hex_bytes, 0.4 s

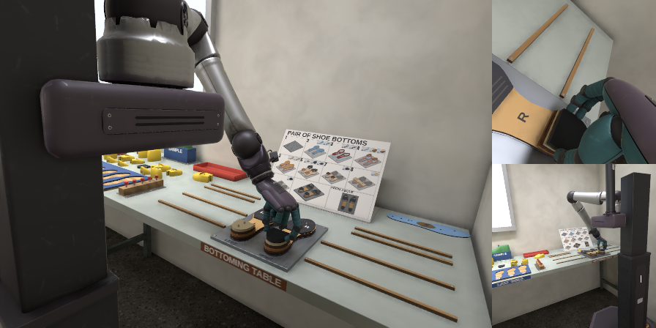R 108 319 642, -1 100 0, 81 1 -58, 49, tips 15 11 125, 24 75 126, 6 74 125, -10 41 61, -21 40 55. Base. Camera 378, 2 23 97, 100 -7 0

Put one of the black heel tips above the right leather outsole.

8058008018008008005A27FD75180280C89F80B80089E8098017FF80F800800800800800800
